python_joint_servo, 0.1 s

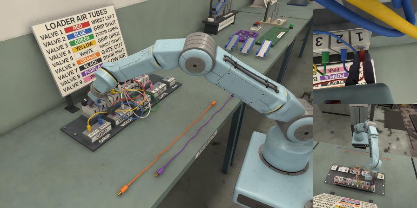R joints -26 51 -18 68 -2 28 6, 794 187 946, 63 1 -77, -2 100 -1, 12. Torso joints 470. Base. Camera 160 735 1472, 42 -71 -57, -87 -49 -3
arm.servo_j([-0.449, 0.892, -0.311, 1.186, -0.029, 0.493, 0.112])
arm.gripper.move(0.012)
torso.move(0.470)
base.move(0.000, 0.000, 0.000)

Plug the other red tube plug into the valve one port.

arm.servo_j([-0.445, 0.916, -0.304, 1.193, -0.020, 0.471, 0.120])
arm.gripper.move(0.000)
